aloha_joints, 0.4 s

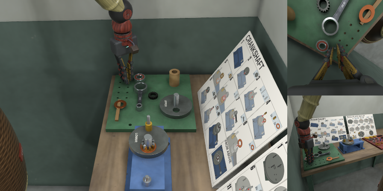R joints -21 33 32 77 -1 37 -84, 621 228 41, 1 0 -100, -96 -28 0, 13. Torso joints 302. Camera 418 -713 743, 21 74 -64, 95 -31 -4
[-0.370, 0.577, 0.566, 1.347, -0.009, 0.642, -1.473, 0.10, 0.302]

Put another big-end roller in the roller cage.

[-0.370, 0.577, 0.566, 1.347, -0.010, 0.644, -1.471, 0.00, 0.302]
